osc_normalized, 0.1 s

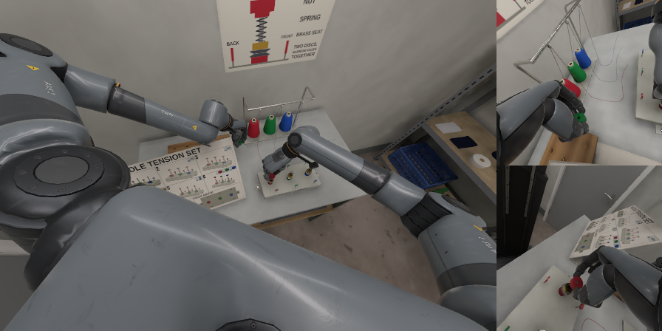R 418 40 104, -1 -1 -100, -64 77 -1, 5, tips 12 32 123, 25 63 124, 6 44 65, -13 40 58. L 487 214 161, -16 -7 -98, -98 16 15, 17, tips 17 -29 124, 25 -62 124, 6 -63 124, -13 -42 56. Base. Head 22 62. Camera 110 23 741, 44 17 -88, 37 -93 0

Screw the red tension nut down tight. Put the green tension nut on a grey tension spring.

[0.006, -0.001, -0.006, -0.001, -0.007, -0.151, 1.00, 0.000, 0.000, 0.000, 0.000, 0.000, 0.000, 0.000, 0.000, 0.000, 0.000, 0.000, 0.000, 0.000, 0.000, 0.000, 0.000, 0.000, 0.000, 0.95, 0.000, 0.000, 0.000, 0.000, 0.000, 0.000, 0.000, 0.000, 0.000, 0.000, 0.000, 0.000, 0.000, 0.000, 0.000, 0.000, 0.000]
